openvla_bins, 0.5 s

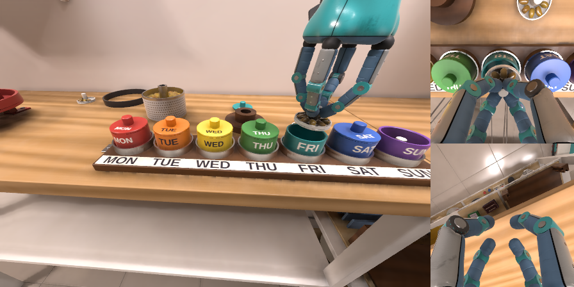R 707 130 -121, -1 82 57, -25 -55 79, 29, tips 0 -22 123, 21 0 123, 0 21 123, -21 0 123. L 146 -54 220, 0 83 56, 75 -37 54, 6, tips 0 10 123, 9 0 123, 0 -10 124, -11 0 124. Base. Head 24 34. Camera 171, 0 -83 -56

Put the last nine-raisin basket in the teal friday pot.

128 128 128 128 128 128 59 128 128 128 128 128 128 128 128 128 128 128 128 126 132 131 128 129 127 0 128 130 130 131 128 130 128 126 130 126 128 130 128 128 128 128 128
